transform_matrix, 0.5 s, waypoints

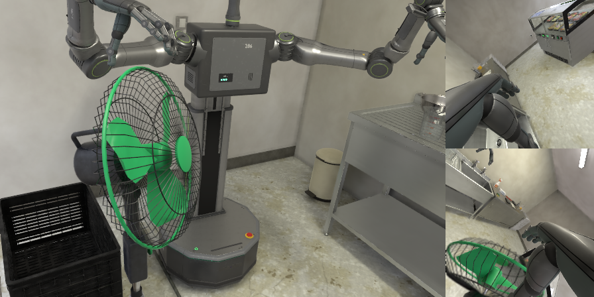R 675 -547 1373, 38 6 -92, 58 76 28, 114, tips 18 -25 140, 25 134 142, 5 136 142, -15 138 137, -33 132 116. L 688 495 1333, 0 0 -100, -100 0 0, 114, tips 18 13 147, 25 -124 148, 5 -124 149, -15 -125 145, -33 -123 122. Camera 1526 -752 1567, -80 41 -44, 42 90 8
right matrix: -0.720 0.583 0.376 0.675 0.646 0.761 0.057 -0.547 -0.253 0.284 -0.925 1.373; gripper: 0.114; thumb: 0.018 -0.025 0.140; index: 0.025 0.134 0.142; middle: 0.005 0.136 0.142; ring: -0.015 0.138 0.137; little: -0.033 0.132 0.116
left matrix: 0.000 -1.000 -0.002 0.688 -1.000 0.000 0.001 0.495 -0.001 0.002 -1.000 1.333; gripper: 0.114; thumb: 0.018 0.013 0.147; index: 0.025 -0.124 0.148; middle: 0.005 -0.124 0.149; ring: -0.015 -0.125 0.145; little: -0.033 -0.123 0.122

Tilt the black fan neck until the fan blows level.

right matrix: -0.720 0.582 0.377 0.709 0.646 0.761 0.058 -0.541 -0.253 0.286 -0.924 1.289; thumb: 0.018 -0.021 0.142; index: 0.025 0.130 0.144; middle: 0.005 0.132 0.145; ring: -0.015 0.133 0.140; little: -0.033 0.131 0.117
left matrix: 0.000 -1.000 -0.001 0.688 -1.000 0.000 0.000 0.495 0.000 0.001 -1.000 1.333
